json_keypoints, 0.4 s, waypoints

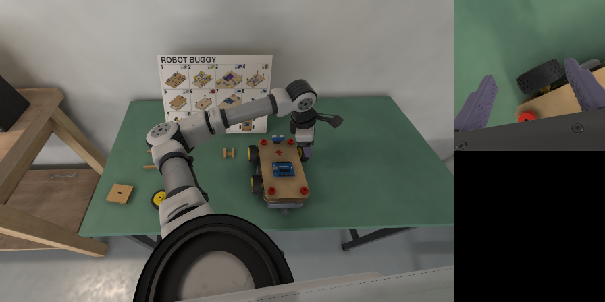R 613 -342 107, -4 -42 -91, -92 37 -13, 75. Base. Head -7 54. Camera 242 -9 634, 58 -7 -81, -13 -99 0
{"arm": {"points": [617.9, -291.8, 215.9, 656.7, -359.4, 112.9, 568.8, -324.3, 100.9]}, "base": [0.0, 0.0, 0.000], "head": [-0.128, 0.948]}

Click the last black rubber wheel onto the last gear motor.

{"arm": {"points": [617.9, -291.8, 215.8, 656.8, -359.3, 112.8, 568.8, -324.3, 100.9]}, "base": [-27.0, -26.1, 0.000]}
